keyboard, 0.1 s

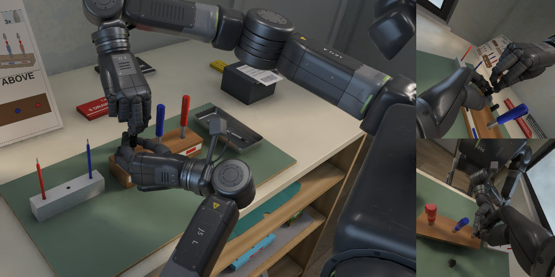R -88 443 613, 0 100 1, 52 0 -85, 2, tips 14 39 125, 24 56 126, 6 55 125, -10 43 56, -22 42 51. L -87 484 606, -48 21 85, 87 0 49, 9, tips 16 -35 124, 23 -58 126, 7 -59 125, -10 -43 56, -22 -41 51. Base. Camera 1376, 7 60 80, 99 -12 0

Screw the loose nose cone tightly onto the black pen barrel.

R> d1 w1 x2 L> x9
